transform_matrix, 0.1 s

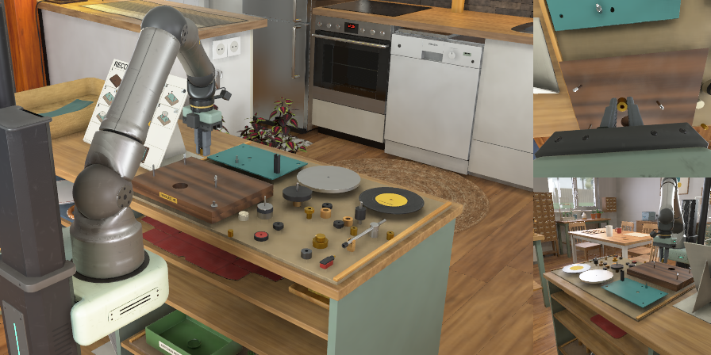R 555 251 125, 0 0 -100, 0 -100 0, 17. Base. Camera -681 -1052 784, 70 60 -38, 66 -75 1
matrix: 1.000 0.004 0.000 0.555 0.004 -1.000 0.001 0.251 0.000 -0.001 -1.000 0.125; gripper: 0.017
base: 0.000 0.000 0.000

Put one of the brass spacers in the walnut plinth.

matrix: 1.000 0.004 0.002 0.564 0.004 -1.000 0.004 0.300 0.002 -0.004 -1.000 0.127; gripper: 0.013
